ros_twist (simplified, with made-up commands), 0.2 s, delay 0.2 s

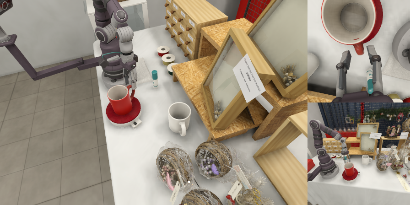R 191 33 134, 6 -12 -99, -86 -50 0, 32. Camera 686 15 588, -63 13 -77, 29 95 -8

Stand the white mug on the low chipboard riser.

twist: {linear: {x: 0.203, y: 0.141, z: -0.003}, angular: {x: -0.22, y: -0.33, z: 0.98}}
gripper: {position: 0.032}
